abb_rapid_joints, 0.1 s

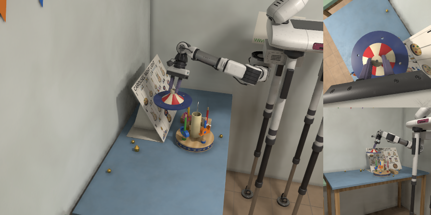R joints -82 108 78 97 96 98 -86, 695 345 1148, 13 40 -91, 95 -31 0, 27. Torso joints 682. Base. Camera 436 1800 1912, 18 -84 -51, -97 -23 3
MoveAbsJ [-82.3,108.0,78.0,96.8,95.8,98.3,-86.2], vmax, fine, tool0;
g_MoveTo 27.4;
Set_torso [682.4];
Set_base [0.0,0.0,0.0];

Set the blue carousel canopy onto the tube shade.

MoveAbsJ [-80.5,108.6,76.6,102.2,93.5,99.4,-91.3], vmax, fine, tool0;
g_MoveTo 0.1;
Set_base [0.0,-0.1,0.0];
